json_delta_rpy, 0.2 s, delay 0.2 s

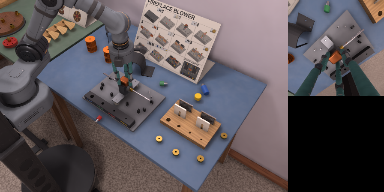R 413 -252 112, 0 0 -100, 1 -100 0, 43. Base. Camera -144 -841 940, 49 43 -76, 62 -78 -3

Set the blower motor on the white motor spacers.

{"arm": {"position": {"x": 0.3, "y": -0.2, "z": -5.4}, "grip": 0.26}}
